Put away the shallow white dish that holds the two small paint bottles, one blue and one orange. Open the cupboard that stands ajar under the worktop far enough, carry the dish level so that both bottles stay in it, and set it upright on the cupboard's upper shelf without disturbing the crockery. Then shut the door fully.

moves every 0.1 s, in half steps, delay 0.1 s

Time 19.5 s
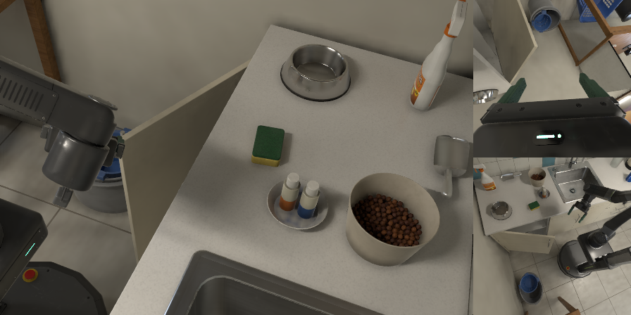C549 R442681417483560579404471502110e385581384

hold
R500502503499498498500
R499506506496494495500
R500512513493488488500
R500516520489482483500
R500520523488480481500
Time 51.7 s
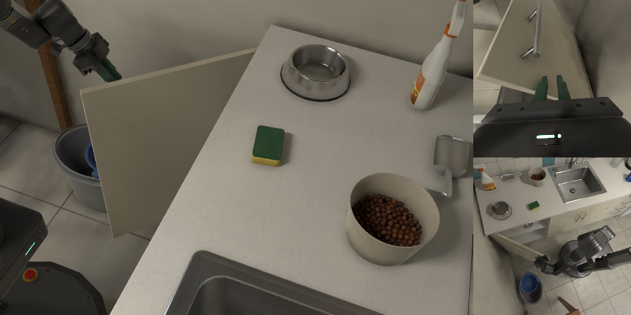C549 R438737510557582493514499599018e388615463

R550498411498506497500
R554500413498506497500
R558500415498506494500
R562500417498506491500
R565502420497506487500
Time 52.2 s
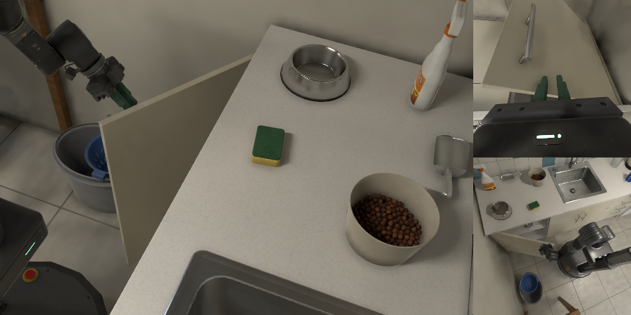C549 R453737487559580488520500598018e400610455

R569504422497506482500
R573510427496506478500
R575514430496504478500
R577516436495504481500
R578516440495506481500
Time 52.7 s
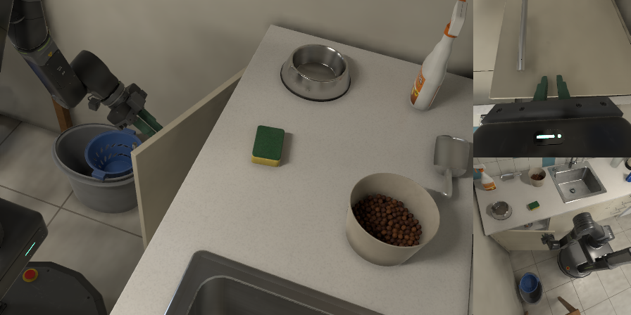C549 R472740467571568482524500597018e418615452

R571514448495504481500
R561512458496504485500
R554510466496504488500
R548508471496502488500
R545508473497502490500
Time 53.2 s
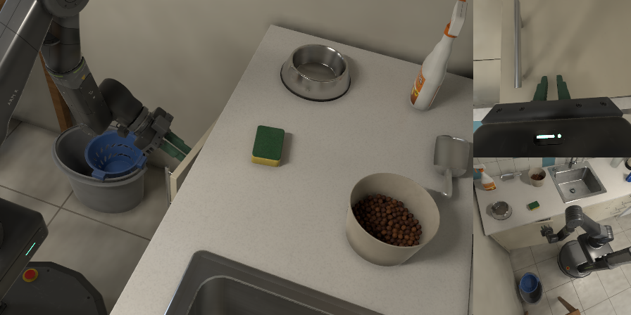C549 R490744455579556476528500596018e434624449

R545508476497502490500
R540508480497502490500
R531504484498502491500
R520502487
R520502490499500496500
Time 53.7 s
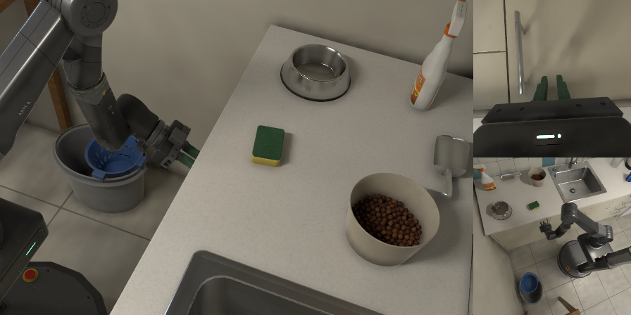C549 R501746450583549473530500595018e442629447

R520502490499502496500
R518504491499502496500
R512502493499500496500
hold
R500498497
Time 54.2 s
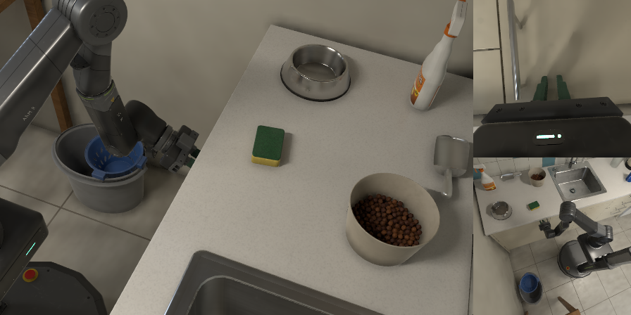C549 R505747448585545472531500595018e445632445

hold
hold
R487492503500500500510
R475486507500500500531
R461478512
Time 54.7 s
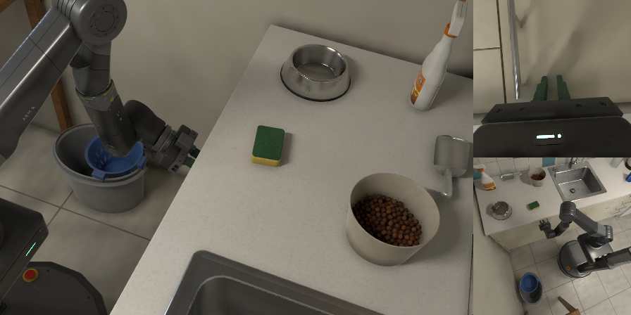C549 R503745448585545472531500595018e443630446

R448472514500500500540
R436466519500500500540
R430462521500500500540
R435464520500502500530
R444468515500502500520
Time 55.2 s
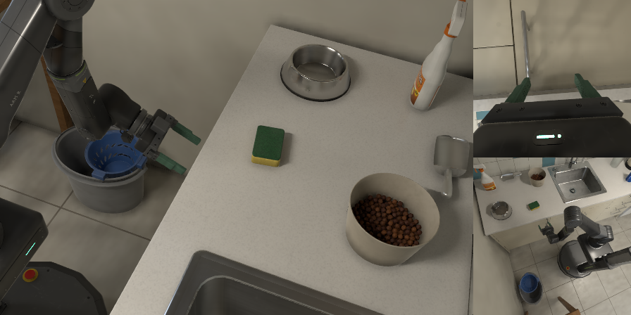C549 R487736454585545472531500595100e428622452

R459476512
R472484506
R487492503
hold
hold
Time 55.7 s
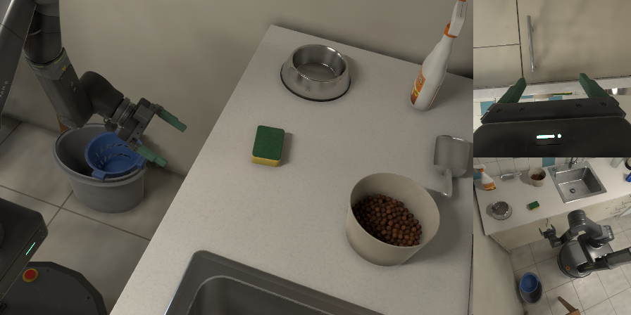C549 R480733456585546472531500595110e421618453

hold
hold
R499500498
hold
hold
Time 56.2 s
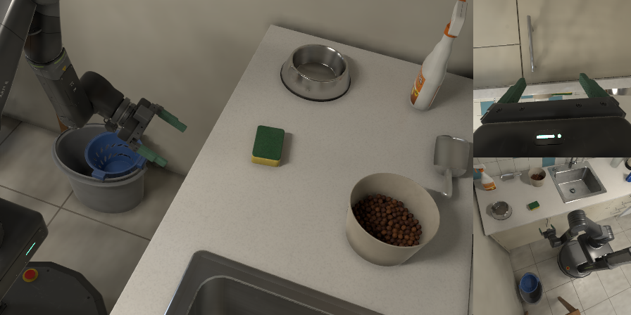C549 R480733456585545472531500595110e421618453

hold
hold
hold
hold
hold
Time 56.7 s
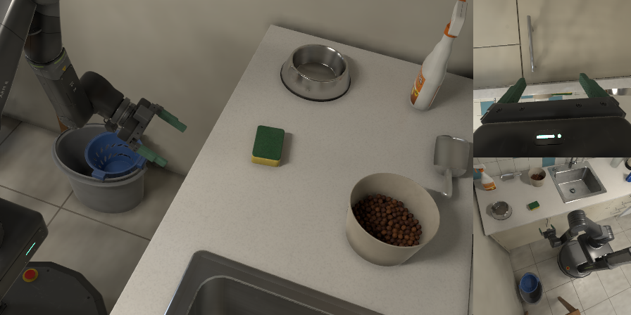C549 R480733456585545472531500595110e421618453

done
